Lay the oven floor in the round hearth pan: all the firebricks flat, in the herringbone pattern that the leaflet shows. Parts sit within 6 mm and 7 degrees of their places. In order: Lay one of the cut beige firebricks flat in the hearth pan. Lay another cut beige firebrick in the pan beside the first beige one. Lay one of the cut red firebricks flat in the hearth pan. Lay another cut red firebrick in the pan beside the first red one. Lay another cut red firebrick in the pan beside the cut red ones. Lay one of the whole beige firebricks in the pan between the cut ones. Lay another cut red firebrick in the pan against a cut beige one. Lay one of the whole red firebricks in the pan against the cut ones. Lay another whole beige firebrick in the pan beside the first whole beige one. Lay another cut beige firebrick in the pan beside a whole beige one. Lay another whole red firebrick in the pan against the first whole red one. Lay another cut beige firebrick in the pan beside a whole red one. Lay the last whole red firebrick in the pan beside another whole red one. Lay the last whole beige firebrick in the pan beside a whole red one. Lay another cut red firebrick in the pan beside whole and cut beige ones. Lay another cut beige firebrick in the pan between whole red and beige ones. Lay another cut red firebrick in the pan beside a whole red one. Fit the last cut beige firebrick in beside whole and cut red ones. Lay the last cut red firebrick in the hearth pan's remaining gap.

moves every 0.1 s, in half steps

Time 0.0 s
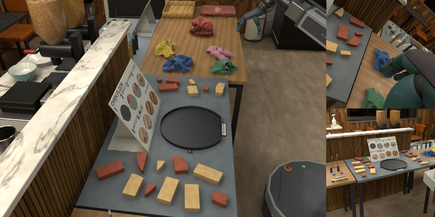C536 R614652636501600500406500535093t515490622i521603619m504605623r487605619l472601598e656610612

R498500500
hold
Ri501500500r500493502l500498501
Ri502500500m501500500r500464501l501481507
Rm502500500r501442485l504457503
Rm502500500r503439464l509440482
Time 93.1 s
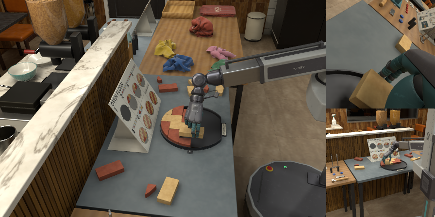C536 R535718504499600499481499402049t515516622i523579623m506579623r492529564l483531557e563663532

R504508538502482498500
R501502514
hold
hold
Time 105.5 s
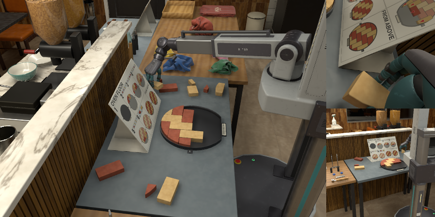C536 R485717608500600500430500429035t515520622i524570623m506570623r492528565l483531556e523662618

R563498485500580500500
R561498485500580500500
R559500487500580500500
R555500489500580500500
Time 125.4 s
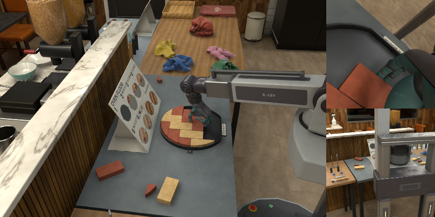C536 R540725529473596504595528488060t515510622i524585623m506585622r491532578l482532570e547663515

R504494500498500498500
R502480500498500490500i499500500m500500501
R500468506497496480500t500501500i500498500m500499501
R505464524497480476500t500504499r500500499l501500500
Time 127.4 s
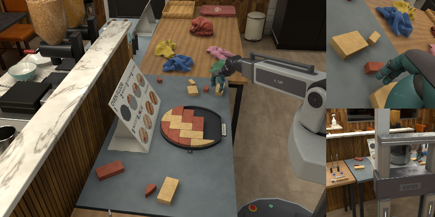C536 R572717597501600499455501589056t515512622i524583623m506583623r491531578l482532570e596661550

R540498588502426502500
R536504584502428502500
R534512578502430502500
R529516563502444502500
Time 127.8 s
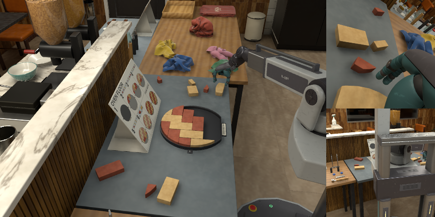C536 R580718614501600500416501555056t515512622i524583623m506583623r491531578l482532570e610662576

R522516547502460502500
R511510525500478502500
hold
hold
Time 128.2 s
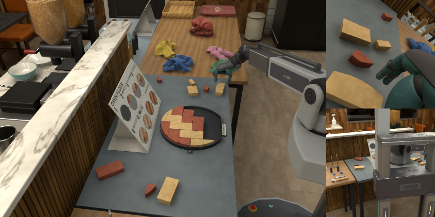C536 R582720618499600500409499542056t515512622i524583623m506583623r491531578l482532570e614665586

hold
R494518498
R490536496
R492540496500498498500
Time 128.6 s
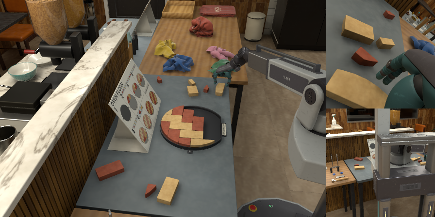C536 R581724618499600500410500543056t515512622i524583623m506583623r491531578l482532570e614668586

R496532500t500502500i500499500m500498500
R498522500t500506500i500495500m500495500
R498512500t500509500i500492500m500492500
Rt500510500i500489500m500490500
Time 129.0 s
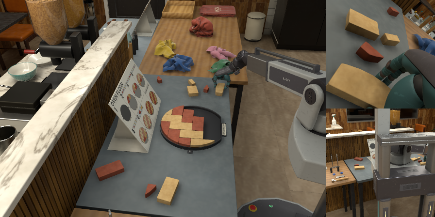C536 R581729618500600500409500542044t515519622i524577623m506577623r491531578l482532570e613672586

Ri500495500m500495500
R498500500t500500499m500497499
Rt501515495i499491498m500491497r500499496l501500498
Rt502528490i498484497m499485495l502499496
Rt503532489i498483497m499483495r500499496
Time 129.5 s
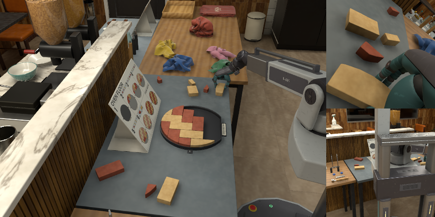C536 R581729618500600500409500542040t515519622i524574623m506575623r492531577l482532569e613672586

R498494500t503534487i498480496m499481494r500499496l502500496
R498482500t504534487r500499496l502499496
R496468498500502500500m500481494r500499496l501499496
R492448490500506500500r500499496l501499496
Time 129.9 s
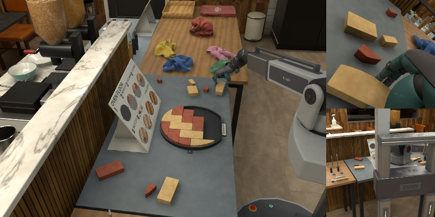C536 R581727618500600500409500542039t515520622i523574623m506574623r492530573l484530563e613669586

R483436477500516500500
R462452450500536500500r500499496l500500498
R444482421498556500500
R434496407498566500500r500499496l500501498
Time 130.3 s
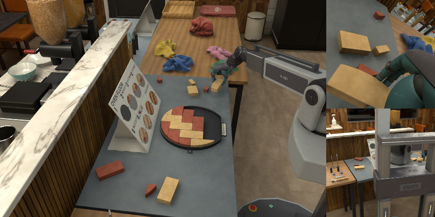C536 R574717608500600500423500564039t516520622i524574623m506574623r492528568l483530559e605661570

R433500405500568500500
R433500405500568500500
R432500407500568500500r500500497l500501499
R430500407500568500500
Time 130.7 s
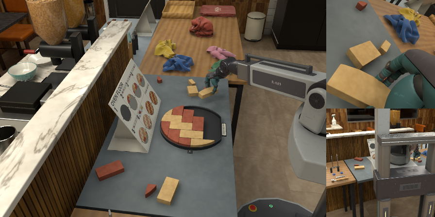C536 R562717590500600500458500591039t516520622i524574623m506574623r492528566l483531558e587661543

R432500409500568500500
R436500413498566500500
R442504419498560498500t502534487r500501498
R453508436498550498500
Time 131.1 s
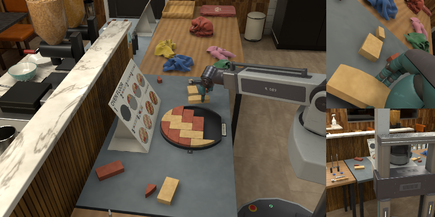C536 R547717569500600501511499599039t516520622i524574623m506574623r492528564l483531556e566661524

R464508454498536498500
R481506475498520500500
R492502492498506500500
hold
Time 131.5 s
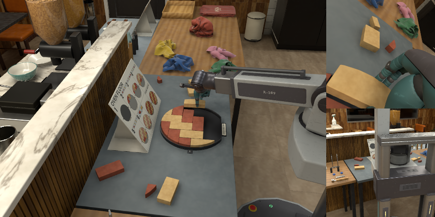C536 R542718562500600501528499596039t515520622i524574623m506574623r492529564l483531556e558662520

R500500502
hold
hold
R498504504500498500500
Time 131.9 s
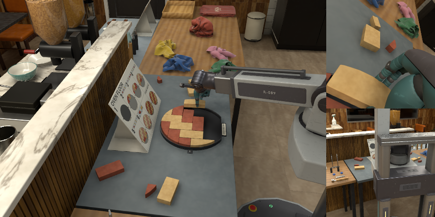C536 R542718562500600500527500596039t515520622i524574623m506574623r492529564l483531556e558662520

R498510506
R498512504498498500500
R498512502
R500516500
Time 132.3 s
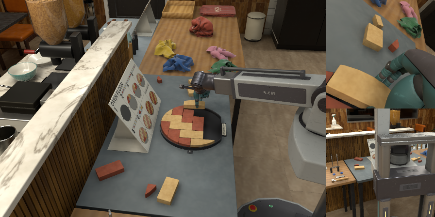C536 R542721563500600500526500597039t515520622i524574623m506574623r492529564l483531556e558664521

R500522500
R500524502
R498524502
R498516500
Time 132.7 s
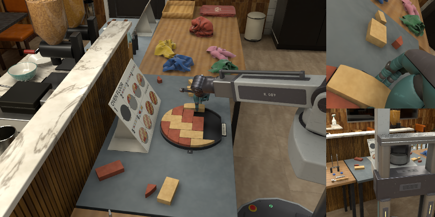C536 R542726563500600500526500597039t515519622i523573623m506573623r492529564l483531556e557668521

R498508500t504536486
hold
R500500500
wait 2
Rt502519495i499490498m500491497
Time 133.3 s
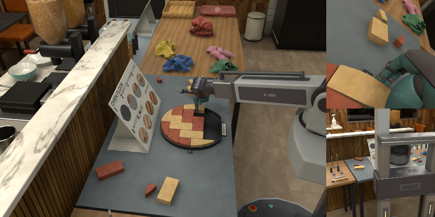C536 R542727563500600500526500597039t515519622i524573623m506573623r492529564l483531556e557669521

Rt499500500i500499500m499500500r500500501
Rt500499500i500501500m500501500r500500501
Rr500500499
Rt500500499i500501500m500501500r500500499
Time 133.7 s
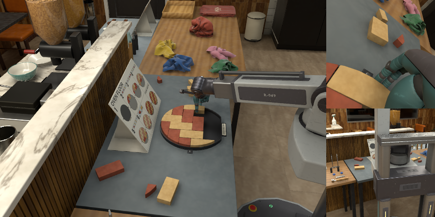C536 R542727563500600500526500597043t515517622i524575623m506575623r492529565l483531557e557669521

Ri500501500m500501500r499500500
Rt500496500i500505500m500505500r500500501l500500501
Rr500500505l500499505
Rt500496500i500506500m500505500r500499506l500499507
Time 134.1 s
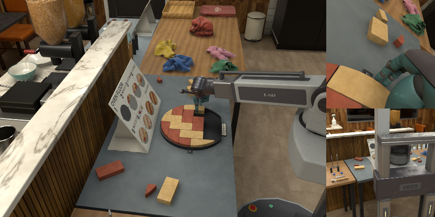C536 R542727563500600500526500597051t515513622i524579623m506580623r492529568l483531559e558669521

Rt500499500r499502508l500500506
R498490500i500501500r499502506l500500506
R498474500t500501500r499501504l500502507
R490460490t500496500i500504500m500505500r500501503
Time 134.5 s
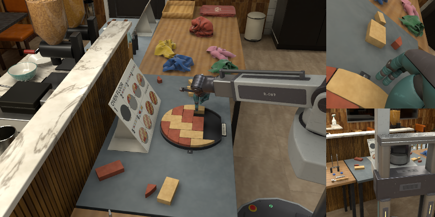C536 R542723562500600500526500597054t515513622i524582623m506582623r491530576l482531567e558667521

R476452467t500494500i500506500m500507500r500501503
R455462440i500506500l500501502
R440482417l500500502
R431496404
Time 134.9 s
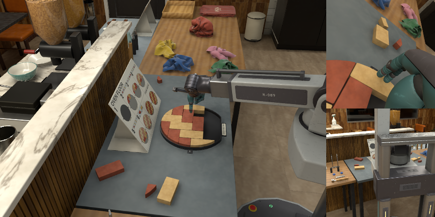C536 R532716548500600500526500596066t515507622i524588623m506588623r491531578l482532570e551661511

R427502400l500500501
R427502400
R429502402
R429502400
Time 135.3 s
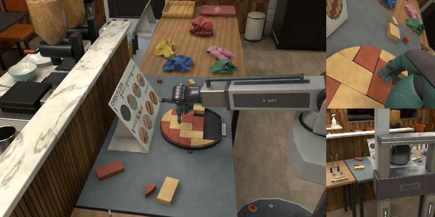C536 R517716527500600501526499596067t515507622i524588623m506588623r491531578l482532570e538661493

R427502400
R427502402
R429502402
R429502400
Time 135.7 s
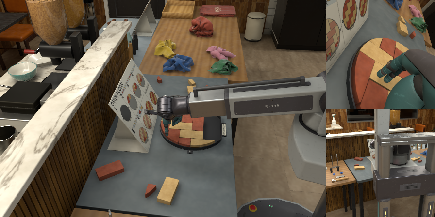C536 R502716505500600501526499596067t515507622i524588623m506588623r491531578l482532570e524661476

R427502400
R427500402
R427500402
R429502402
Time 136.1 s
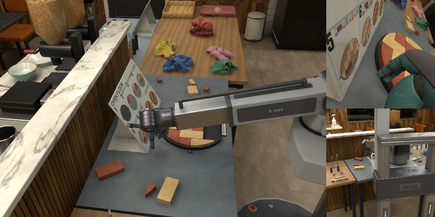C536 R486716483500600501526499596067t515507622i524588623m506588623r491531578l482532570e509662458

R427502402498498500500
R422500408498492500500
R416500414498484500500
R407500429498468500500
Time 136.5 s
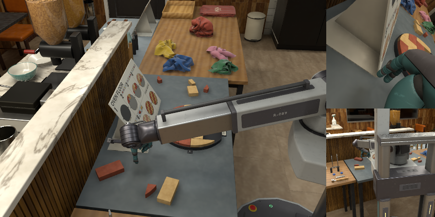C536 R472717465501600501521499598067t515507622i524588623m506588623r491531578l482532570e494662441

R398500451498450502500
R393502471500438502500
R395506487500430502500
R408512496500434502500
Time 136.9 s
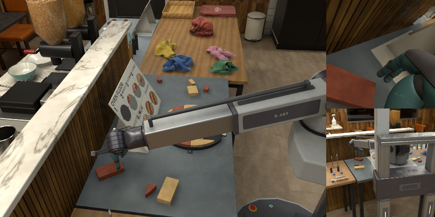C536 R447718457501600501473500596067t515507622i524588623m506588623r491531578l482532570e483663435

R430516501498446504500
R456514504498466504500
R480506505
R496502504500496502500
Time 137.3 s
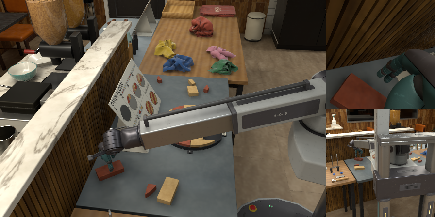C536 R439720456500600500454500589067t515507622i524588623m506588623r491531578l482532570e479665437

hold
hold
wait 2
R500498504
hold
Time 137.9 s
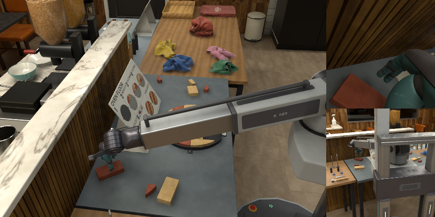C536 R439720457500600500453500589067t515507622i524588623m506588623r491531578l482532570e480665438

R502500504
hold
R500500502
R500502500
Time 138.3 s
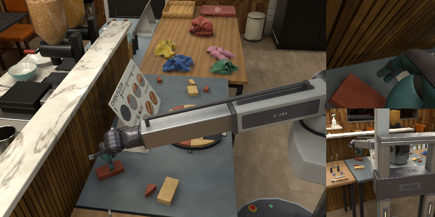C536 R439720457500600500453500589067t515507622i524588623m506588623r491531578l482532570e480666438

R502516498500498500500
R504530496500496500500
R504536496
R502534500t500501500i500498500m500498500
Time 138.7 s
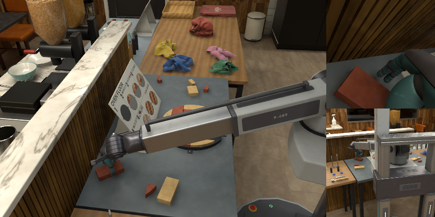C536 R440726456500600500452500588066t515507622i524588623m506588623r491531578l482532570e481670437

R500522502t500504500i500495500m500495500
R500512502t500508500i500492500m500492500
Rt500510500i500490500m500490500
Rt500509500i500490500m500493500
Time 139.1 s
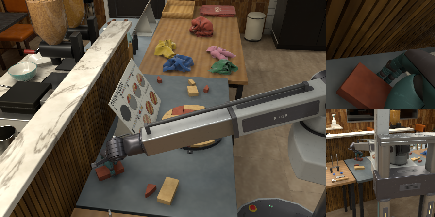C536 R440729456500600500452500588052t515513622i524580623m506580623r491531578l482532570e481673437

Rt500501501i500501500m500499500
Rt501505499i499497500m500496499r500500498l501500499
Rt501515497i499492499m500491497r500499496l501499497
Rt502522495i499488499m500488497l502499496
Rr500499496l502499496
R500496502t502524495i499486499m500485497r500499496l502500496
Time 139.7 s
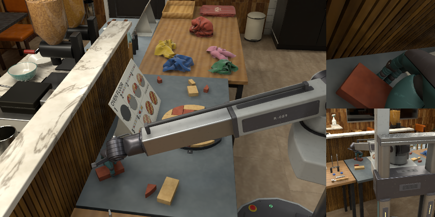C536 R440729456500600500452500588050t515515622i524579623m506579623r492530574l483531565e481673437

R500488502r500499496l501499496
R500472502r500499496l501499496
R510454504500504500500t502525494m499487497r500499496l501499496
R528436509500510500500r500499496
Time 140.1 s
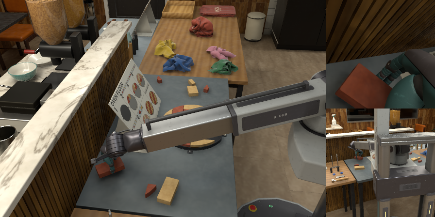C536 R441722456500600500454500589049t515514622i524578623m506578623r492529570l484530560e481669437

R555442519500522500500r500499496
R589470528500534500500r500499496l500501499
R608492535500542500500
R616498538500546498500
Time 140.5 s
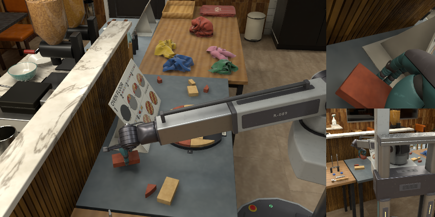C536 R461717462499600500478500598049t515514622i524578623m506578623r492528567l484530558e493662439

R616498538500546498500r500500497l500501499
R616498538500546498500
R616500540500550498500
R614500544500552498500
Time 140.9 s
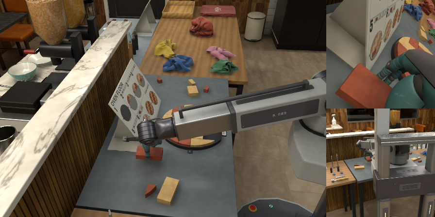C536 R485716470499600500513500599049t515514622i524578623m506578623r492528565l483531557e509662444

R612500548498556496500
R610500553498560496500t501525494r500501498
R605498561500566498500
R603498567500570498500
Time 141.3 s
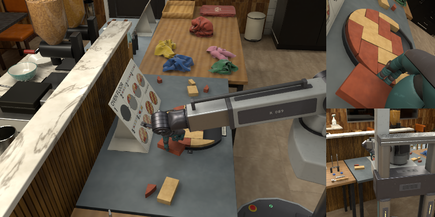C536 R508716482499600500555501583049t515514622i524578623m506578623r492529564l483531556e520661455

R601498571500574496500
R599500573500574496500
R601500573500576498500
R601500573500576498500
